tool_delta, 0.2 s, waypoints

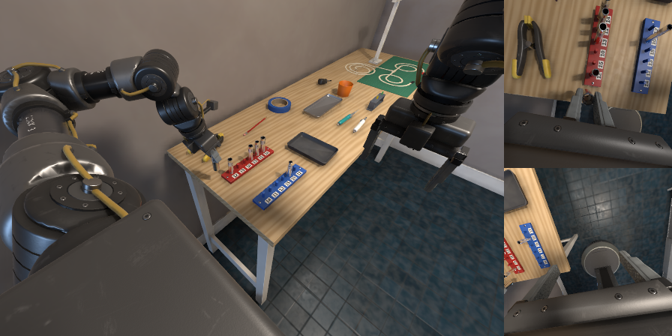R 279 306 304, 0 100 0, 72 0 -70, 110. L -115 460 507, 26 94 22, 67 -1 -74, 20. Camera 573, 0 71 70, 100 0 0

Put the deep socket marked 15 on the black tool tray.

R501500500 L527516499496501500480
